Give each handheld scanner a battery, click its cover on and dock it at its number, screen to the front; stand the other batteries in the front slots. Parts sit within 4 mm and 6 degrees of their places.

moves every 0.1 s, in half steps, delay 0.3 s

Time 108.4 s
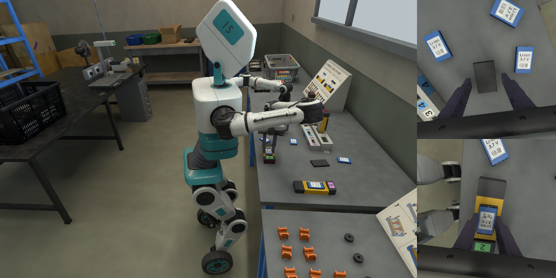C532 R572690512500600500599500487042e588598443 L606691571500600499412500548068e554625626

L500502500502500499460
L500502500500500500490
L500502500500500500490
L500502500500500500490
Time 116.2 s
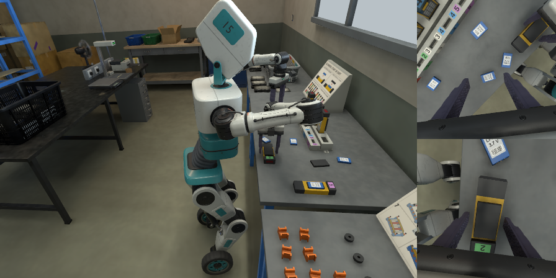C532 R572692512500600500599500487077e588598443 L592645564500600500426500433077e553595626

R500502500
R500500500500500500460
R500500500500500500490
R500500500500500500490
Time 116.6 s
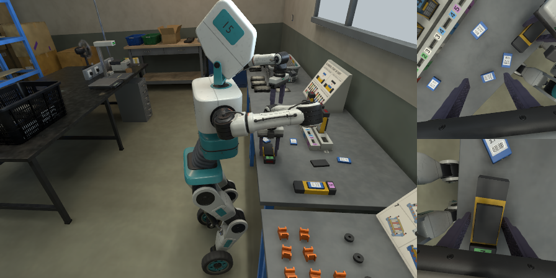C532 R572695512500600500599500487059e588600444 L592645564500600500426500433077e553595626

R500500500500500500490
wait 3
R500480500 L506494508491504495507
R501456502501502502500 L514486516478512490500
R505430511502514508500 L519478527463520482500
R509418520499528518500 L524470533450526477500
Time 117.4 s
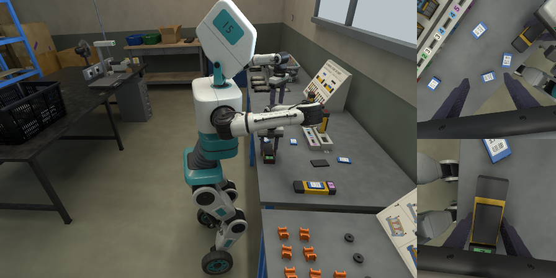C532 R572695512500600500599500487058e588600444 L592645564500600499426500433077e553595626

R517428532499546527500 L526464537441530472500
R521446541501560535500 L528460538438532471500
R522460547500568539500 L526458539438532471500
R524466548500568539500 L526456537438534471500
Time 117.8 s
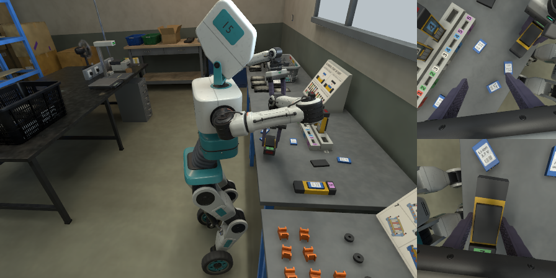C532 R574680515491600501596509472058e587595441 L597639570511594468415492448084e541601638

R524468548500568538500e504514509 L523458531440532470500
R525468550500568538500 L523464522443528471500
R528466551500568538500 L517482503460520481500
R530466550500568539500 L510500484480512489500
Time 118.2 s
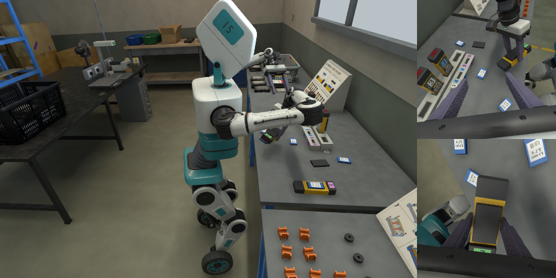C532 R578672524467594510569531435058e588599443 L602631577515570430405492471084e526612646

R530464550502568539500 L505502482
R530466552502568539500
R532464551500568538500 L499500498500500500500
R534466550500568539500
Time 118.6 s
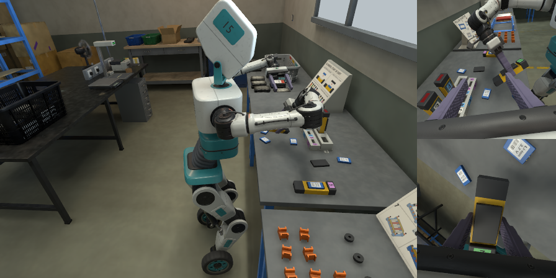C532 R585664536450580535509544411058e589603444 L606627578511543410401500488084e526618646

R538466551500568539500
R538466551500568539500
R540466550500568539500
R539466548500566539500e494474487
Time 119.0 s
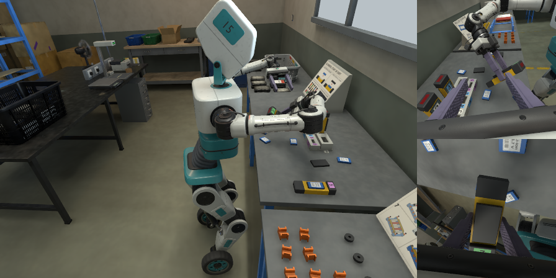C532 R592657547454565561451539422058e588606441 L606627578511542410401500488084e527618646

R540466543500564538500e494468492
R538470540500558533500e494462501
R530476532501546526500e494464505 Le499494498
R521482521501532517500
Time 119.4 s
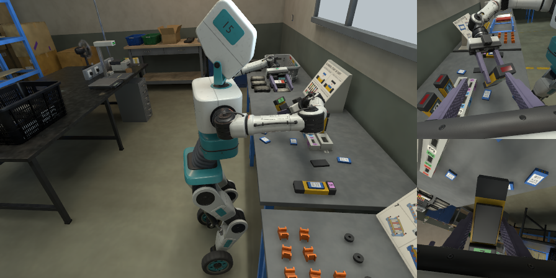C532 R600651557470554578414520453058e588604437 L606627578511543410401500488084e527618646

R509490511500516509500
hold
hold
hold
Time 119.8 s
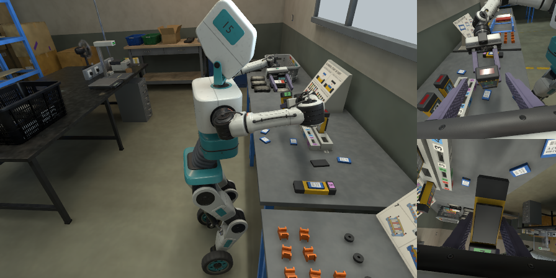C532 R607646564489550586401501486058e586596438 L606627578511543410401500488084e527618646

L500506487
L503514472
L503520459
L505522454
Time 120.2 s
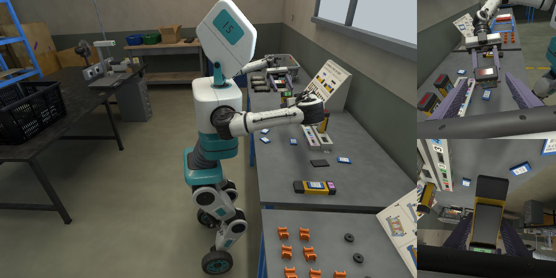C532 R607645564490550586401500488058e586595438 L606627578511543410401500488084e527618646

L506518460
L504514470500500500460
L501508482500502500460
L499504494500500500460
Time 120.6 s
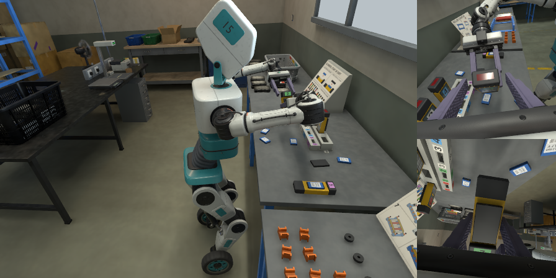C532 R607645564490550586401500488058e586595438 L607631569511543410401500488084e528619645

L500500500
L500500500500500500460
R502498499 L500500500500500500490
L500500500500500500490
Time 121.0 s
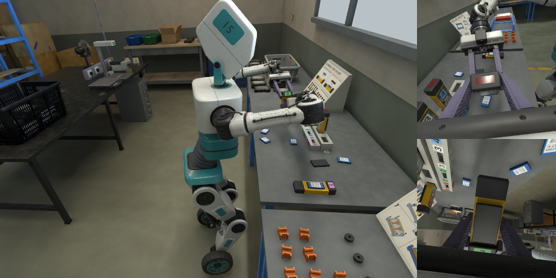C532 R607646564489550586401500488058e586595438 L607633566511543410401500488059e529620645

L498498501500500500490
hold
hold
hold
R502500499500500500525 L500500500
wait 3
